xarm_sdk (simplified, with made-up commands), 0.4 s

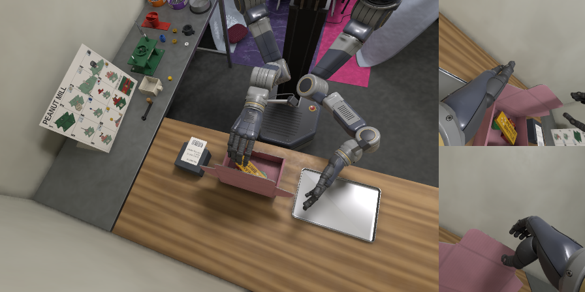R 673 -40 323, 67 0 -74, 74 0 67, 54, tips 15 13 124, 21 81 125, 4 81 125, -12 82 122, -27 84 109. L 656 130 224, 26 -96 -12, -93 -28 22, 30, tips 62 -100 75, 26 -140 101, 5 -151 105, -18 -140 102, -42 -113 94. Base. Camera 886 52 1008, -30 -25 -92, -33 93 -14
right.set_servo_cartesian([673.4, -39.9, 322.9, 138.1, 0.0, 90.1])
right.set_gripper_position(474)
right.move_thumb(15.2, 12.6, 124.1)
right.move_index(21.0, 81.2, 125.4)
right.move_middle(4.0, 81.1, 125.3)
right.move_ring(-12.4, 81.7, 121.7)
right.move_little(-27.3, 84.1, 109.2)
left.set_servo_cartesian([656.0, 130.4, 223.7, 118.1, -75.2, -12.2])
left.set_gripper_position(268)
left.move_thumb(62.1, -100.3, 75.3)
left.move_index(26.2, -139.8, 101.3)
left.move_middle(4.6, -151.3, 104.7)
left.move_ring(-17.8, -140.1, 102.3)
left.move_little(-42.0, -113.1, 94.2)
base.move(0.0, 0.0, 0.0)

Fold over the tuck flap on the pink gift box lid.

right.set_servo_cartesian([688.7, -39.5, 304.4, 138.1, -0.1, 90.1])
right.set_gripper_position(378)
right.move_thumb(15.2, 18.1, 124.1)
right.move_index(21.0, 76.7, 125.4)
right.move_middle(4.0, 76.5, 125.3)
right.move_ring(-12.4, 76.3, 121.7)
right.move_little(-27.3, 78.6, 109.2)
left.set_servo_cartesian([667.1, 127.3, 224.1, 118.2, -75.2, -12.3])
left.set_gripper_position(265)
left.move_thumb(55.5, -103.2, 74.8)
left.move_index(26.3, -143.2, 96.3)
left.move_middle(3.9, -153.1, 102.3)
left.move_ring(-17.7, -144.4, 97.8)
left.move_little(-40.1, -122.9, 85.0)
base.move(0.0, -0.1, 0.0)
